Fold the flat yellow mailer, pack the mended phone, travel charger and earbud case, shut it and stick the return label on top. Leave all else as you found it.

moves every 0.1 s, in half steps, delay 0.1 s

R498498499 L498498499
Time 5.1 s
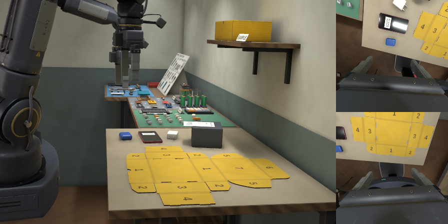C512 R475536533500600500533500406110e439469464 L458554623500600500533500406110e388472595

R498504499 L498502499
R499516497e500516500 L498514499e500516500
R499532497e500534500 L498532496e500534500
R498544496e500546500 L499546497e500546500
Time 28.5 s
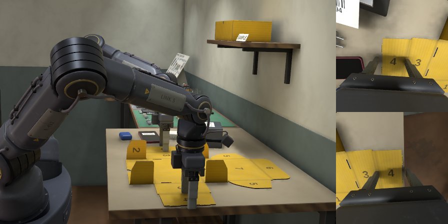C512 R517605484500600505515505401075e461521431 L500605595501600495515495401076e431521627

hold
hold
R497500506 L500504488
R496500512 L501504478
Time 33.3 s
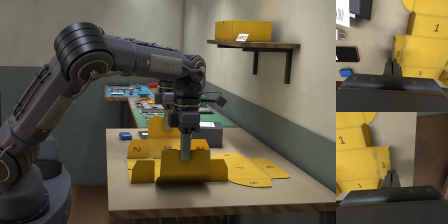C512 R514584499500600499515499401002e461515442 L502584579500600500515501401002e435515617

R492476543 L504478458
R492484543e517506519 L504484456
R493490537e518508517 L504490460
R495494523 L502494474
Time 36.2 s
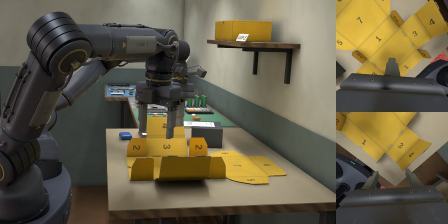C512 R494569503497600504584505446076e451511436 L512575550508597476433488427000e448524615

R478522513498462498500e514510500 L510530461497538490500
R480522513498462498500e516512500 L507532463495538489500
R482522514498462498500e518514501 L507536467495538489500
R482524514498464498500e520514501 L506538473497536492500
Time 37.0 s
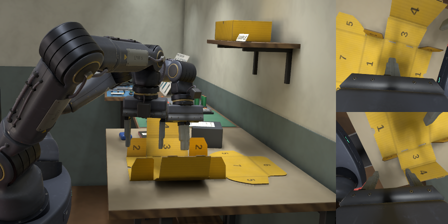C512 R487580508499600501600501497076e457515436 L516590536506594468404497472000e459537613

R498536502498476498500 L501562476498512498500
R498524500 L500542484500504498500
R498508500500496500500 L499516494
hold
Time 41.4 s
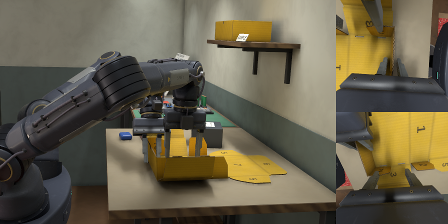C512 R513589520498600500599502515074e479530451 L492599535506591459401500485018e449536625

hold
hold
hold
hold
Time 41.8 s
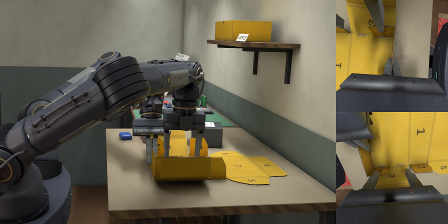C512 R513589520498600499599502515075e479530450 L492599535506591459401499484003e449536625

hold
R503494494 L500508498
R513470492 L500514498
R541458498 L500516500
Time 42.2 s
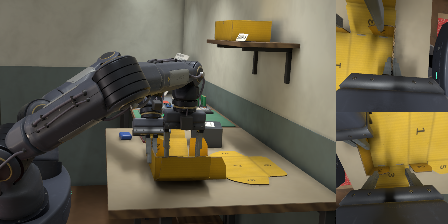C512 R514588519498600499599502515076e479530450 L492599535506591459401500485003e449536625

R568462504e518514531
R588482509e532530547
R589498511e532534555
R575526511e530536547
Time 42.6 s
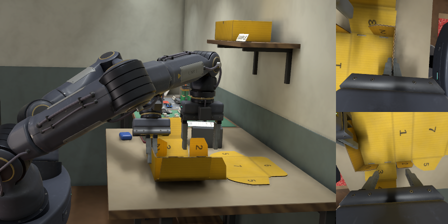C512 R528582520500600500599500516076e481531456 L492599535506591459401500485003e448536625

R551550507
R528562504
R510556501
R500542500
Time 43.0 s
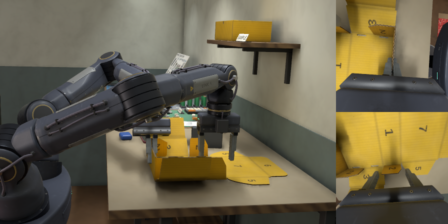C512 R538592522500600499599500516076e487538463 L492599535506591459401500485003e448536625

R496520499
R482508495
R471498494
R469488493
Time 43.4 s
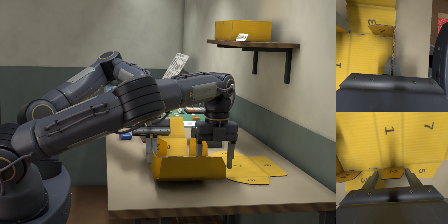C512 R536597522500600499599500516076e487540461 L492599535506591459401500485003e448536625

R470480498
R468476497e492490487
R464476495
R459480492
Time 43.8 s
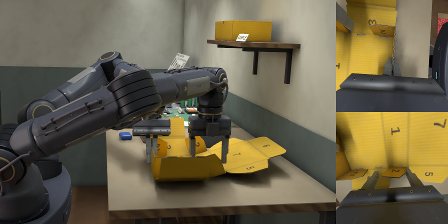C512 R531592521502600500599498515078e485536458 L492599535506591459401499485003e449536625

R452484493
R447490492
R445496492499500506500
R447504490
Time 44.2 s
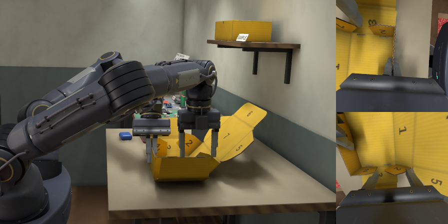C512 R523588520503600500599497515077e481532454 L492599535506591459401500485003e449536625

R451512491499500506493
R457520492499500510500
R463524493498498514500e507514493
R477526495499498510500
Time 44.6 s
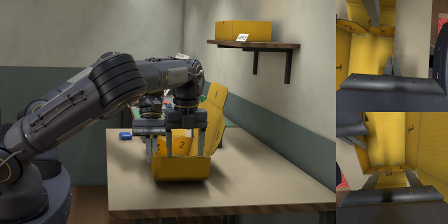C512 R514588518502600500599498515076e477529449 L492599535506591459401500485003e449536625

R490526497500498502500
R498522500500500500500
hold
hold
hold
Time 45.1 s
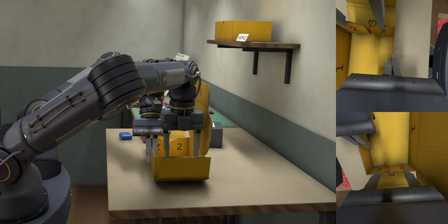C512 R513589518502600500599498516069e477529448 L492599535506591459401500485003e449536625

hold
L502516500500498500531
hold
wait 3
L498500498500500498500
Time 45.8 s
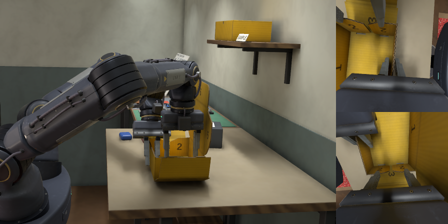C512 R513589518502600500599498516069e477529448 L492601535506591459401499484024e449537625

hold
hold
L497476508
L495436521e472482514
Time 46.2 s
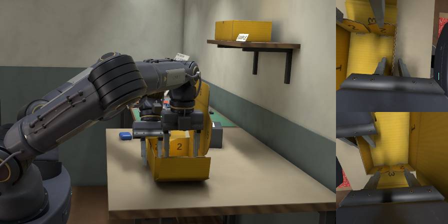C512 R513589518502600500599498516069e477529448 L492601535506591460401500484034e449536625

L491412537497496504532e456474522
L485416550495486509500e443474528
L477436559492478515500e437480533
L470456564491474519500e432488539
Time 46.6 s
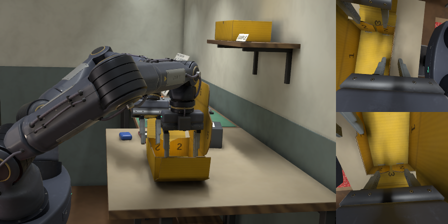C512 R513589518502600500599498516069e477529448 L490584543506590458402496478034e440531629

L467468572491470521500e426492540
L465476574489470521500
L465478574489470521500
L465478574489470523500
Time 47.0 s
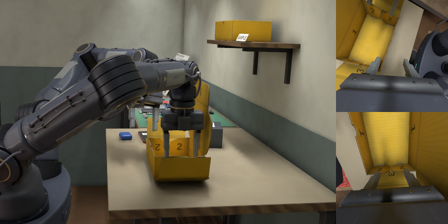C512 R513589518502600500599498516069e477529448 L483578558503587452411480460066e425529637

L465478574491470523500
L465478574491470521500
L467478572491470521500e427502514
L469480576489468521500e432506512
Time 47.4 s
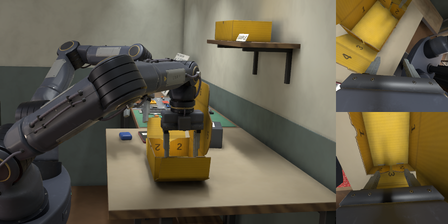C512 R513589518502600500599498516069e477529448 L476573574501584446426464443066e408528641

L479486576489470521500e446508510
L492494580489470523500
L511504578489470523500
L530516573491470521500
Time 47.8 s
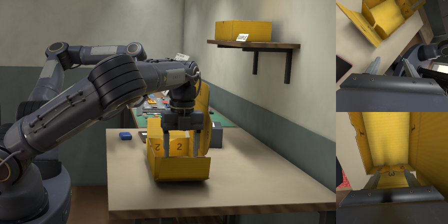C512 R513589518502600500599498516069e477529448 L472571590501579439446449433066e396529643

L545524565491470521500
R498522498 L553528556491470521500
L560532547489468521500
L564534530489468521500e553536514
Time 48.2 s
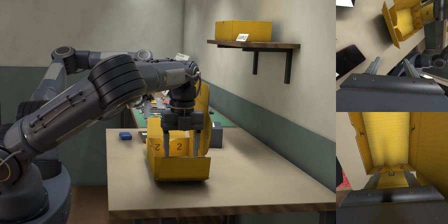C512 R513589518502600500599498516069e477529448 L482576603503575433470437428066e400533646

L570536506491468521500e557534508
L567536481491470521500
L562534464491472519500
L556532460491472517500
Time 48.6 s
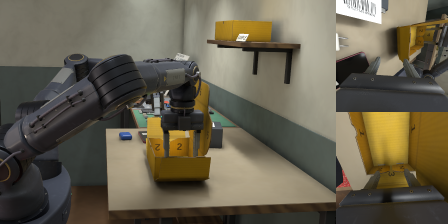C512 R513589518502600500599498516069e477529448 L496584604507570429497429430066e412540647

L539520471494480511500
L518510484497490506500
hold
hold
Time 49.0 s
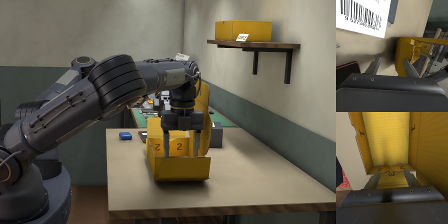C512 R513589518502600500599498516069e477529448 L503587599511568427510427433066e419542647

hold
L501494490
L504488474
L506476446
L509470421e518480484
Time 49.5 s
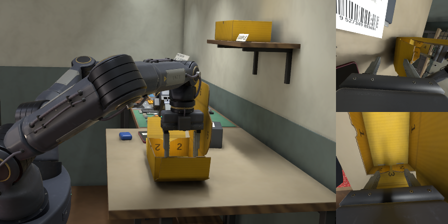C512 R513589518502600500599498516069e477529448 L503586597511568427510427433066e419542646

L512476405e525484483
L512490403502498498500e529484480
L513504409515492496500e522464471
L511512425528488490500
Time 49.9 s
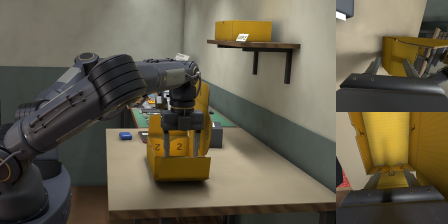C512 R513589518502600500599498516069e477529448 L506582579511568428510427432066e424538643

L507518451534486487500
L504522474537486485500
L503526490537486485500
L503528496537488485500
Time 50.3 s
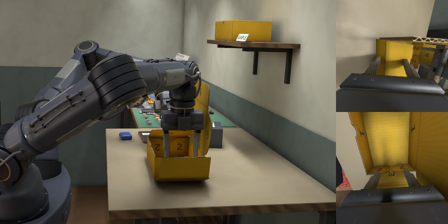C512 R513589518502600500599498516069e477529448 L508586569523581446512443419066e425526634

L502526502537490485500
L501524506539490483500
L501522510539492483500
L500518514537494483460
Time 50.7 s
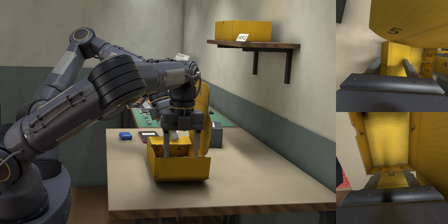C512 R513589518502600501599498516069e477529448 L508591569536589471514464408066e424514624

L500514516537494483460e502472458
L498512516537496483460e505478462
L500522512535496479500e513484464
L501530508530498476500
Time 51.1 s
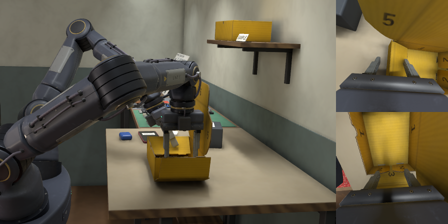C512 R513589518502600501599498516069e477529448 L508595571548588496515487402066e424508615

L502528502519500482460
L500518500507500493462
L498516514
hold
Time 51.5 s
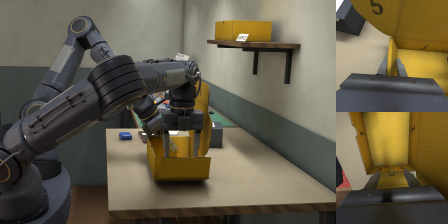C512 R513589518501600501599498516069e477529448 L509598571559581507514498401023e427506610

hold
hold
L498514512
hold
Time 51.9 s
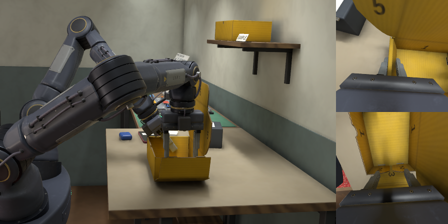C512 R513589518501600501599498516069e477529448 L509598571559581506514497401021e426506610

hold
hold
L498514514492498503500
L498512516478498501500
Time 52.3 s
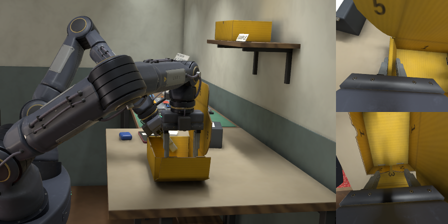C512 R513589518501600501599499516069e477529448 L509598571559581506514497401020e426506610

L498512516480498501500
L499512510496498501500
R498522498 L499514508514498504500
L499516504525500506500
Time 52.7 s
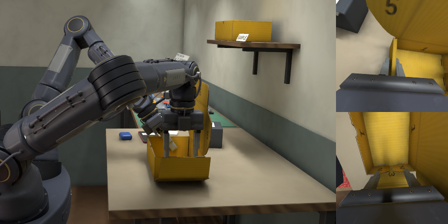C512 R512589518501600501599499516069e477529448 L509598572560580498514487402014e423506612

L499514504521500507500
L500514502
hold
hold
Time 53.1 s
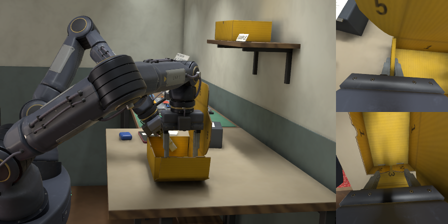C512 R512589518501600501599499516069e477529448 L508598572558581509515500401009e427506610

L499526504498500502497
L499536506
L499544506
L499544506499500504505
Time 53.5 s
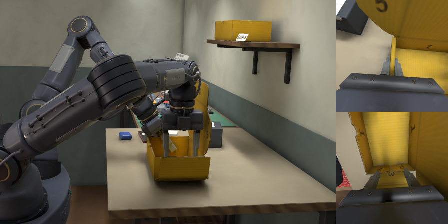C512 R512589518501600501599499516069e477529448 L508600572559581508515500401010e427506610

hold
hold
L503522507
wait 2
R497482495499504504500 L503524510514500500510
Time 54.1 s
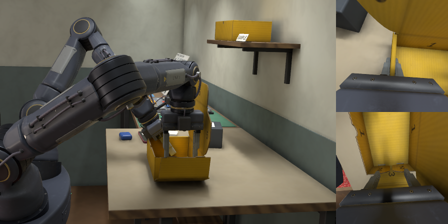C512 R512589518501600501599499516069e477529448 L508602572557582508515500401009e429507610

R491446493501508506497 L502524514524500501500
R490426488507518509500 L502524514520498499500
R488434482510528514500e482484483
R489446476512534516500 L503524508508496497500
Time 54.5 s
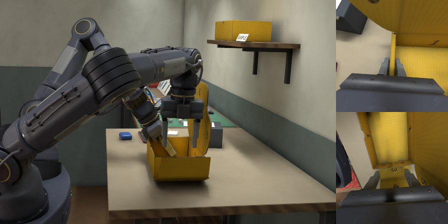C512 R511578516496600504600504506070e474526447 L508602573555582515513509401020e430507609

R488452472512534518500 L503522508
R489454466512534518500
R492460460514534516500 L503522507503496496495
R495472451514534516500 L504518501491496495500
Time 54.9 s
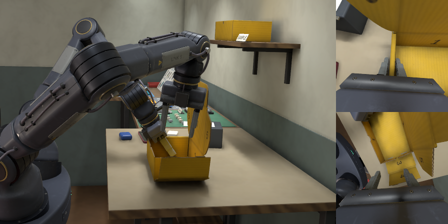C512 R509568510486598515597516483066e470523442 L508602573555582516513510401020e431507608

R500482445512534518500 L507516497479496491500
R506496444512534518500e476508456 L507514497483496491500
R510506445512532516500
R510514443512534516500 L505514505499498494495
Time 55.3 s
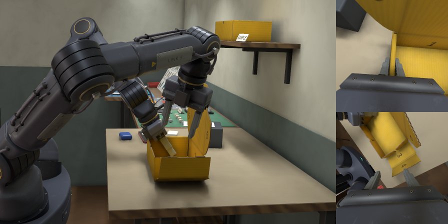C512 R509566499480594528587530462066e463522433 L508602572555583508514500401015e429507610

R512516445512534518500 L505514505
R512520447514534518500 L505514505501498494497
R513526451514532516500
R515536456512534516500 L503514505501500494497
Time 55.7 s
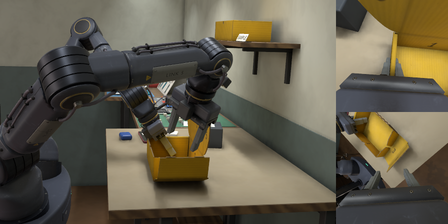C512 R512569487477588542572544446066e459525425 L508602572556583508515500401010e429507610

R517542468512534516500
R515550480512534518500e496532469
R513554492512534518500
R514556502512534516500
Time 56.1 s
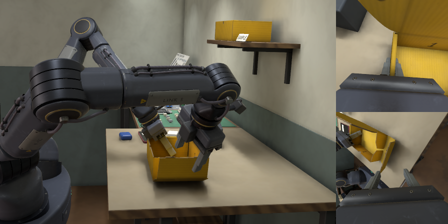C512 R515578481478581554551557435066e457530418 L508602572556583508514500401009e429507610

R513556508512534516500
R512556512512534516500
R512556512512534516500
R511550510512532514500
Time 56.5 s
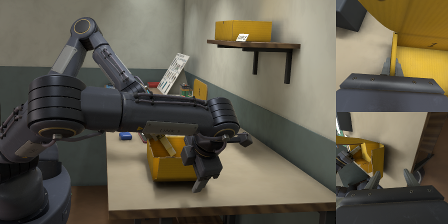C512 R518590483484574566527567431066e457535414 L508602572556583508514500401009e429507610

R509544507510526512500
R505526507507516507500
hold
R500502502
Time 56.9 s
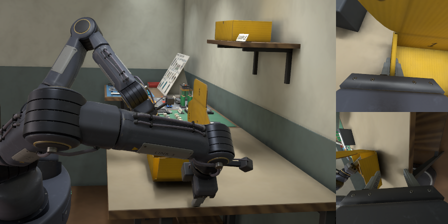C512 R520597484489568572510573433065e457540411 L508602572556583508514500401009e429507610

hold
R497498506 L503514505501498494495
R493480521500500500500
R488458539500502500500e493478509
R485442548e490468513
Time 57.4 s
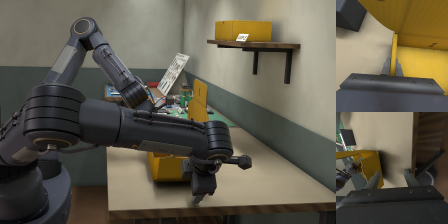C512 R519595486489568572510573433066e456539411 L508602572555583508514500401009e429507610

R485440550500502498500e491466517
R486448567500502500500e502468525
R488458585e514474530
R486476595e525482534
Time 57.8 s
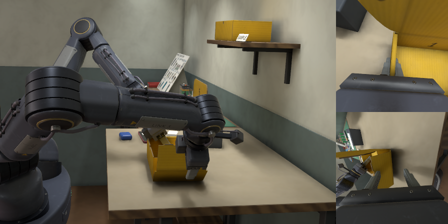C512 R516584498491568572509573432066e455532415 L508602572555583508514500401009e429507610

R486492595498500498500e529486537
R489506589487506490500e520470545
R493514578476512482500
R495520550469516479500
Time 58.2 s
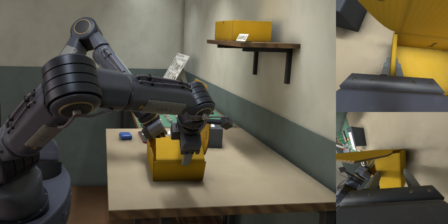C512 R514583517496573568510568428066e460528423 L508602572555583508514500401009e429507610

R499522524469514477500
R501526508469514475500
R502528502469512475500
R502526498467510475500
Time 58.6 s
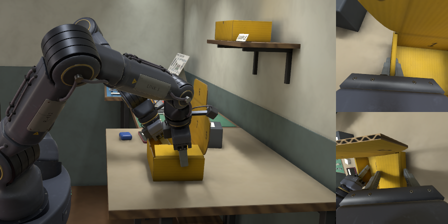C512 R514588522515585551511549414066e457516435 L508602572555583508514500401009e429507610

R503524494467510475500
R503522490468508473500
R502518486468506473460
R502514484469506475460
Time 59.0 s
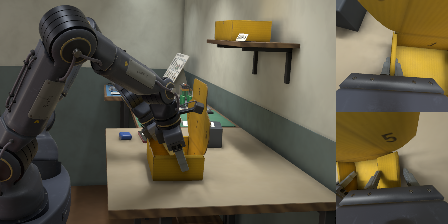C512 R515593521534589529513526404066e454507446 L508602572555583508514500401009e429507610

R504514484470506473460
R504528484472504472500e508492544
R507542483474504472500e520502543
R506552473476504484460
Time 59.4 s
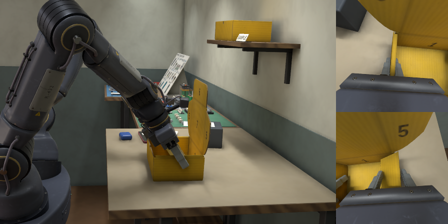C512 R515593522554583516515510402048e451503455 L508602572555583507514499401009e430507610

R507556469480506497490
R505516495492500499472
hold
R501502492
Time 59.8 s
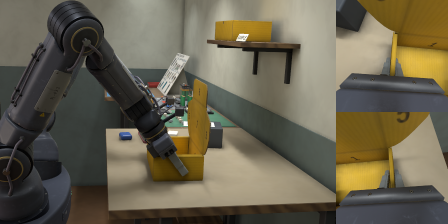C512 R516600519558581509514501401014e454504459 L508602572555583508514500401009e429507610

R501502492498502502500
hold
hold
hold
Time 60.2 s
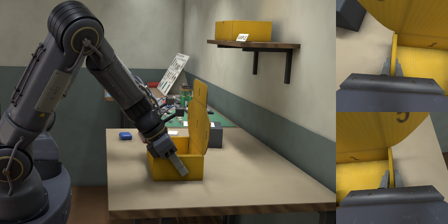C512 R516600519558581508514500401010e454504459 L508602572555583508514500401009e429507610

hold
hold
hold
R501512494500502500505
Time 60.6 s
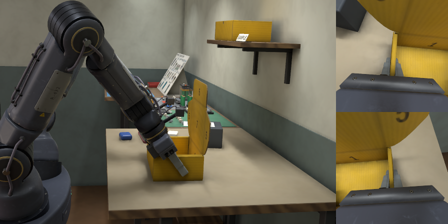C512 R516600519558581508514500401008e454504459 L508602572555583508514500401009e429507610

R501522492
R501530492
R501536492
R499534492500502502505
